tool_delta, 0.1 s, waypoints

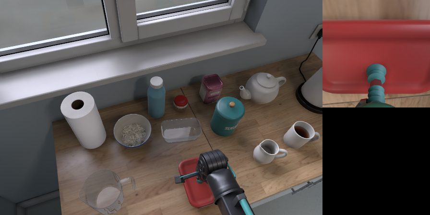R 155 831 263, -3 100 6, -50 -6 86, 0. Camera 1743, 2 82 57, 100 -2 0

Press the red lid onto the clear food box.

R497511488500501510500
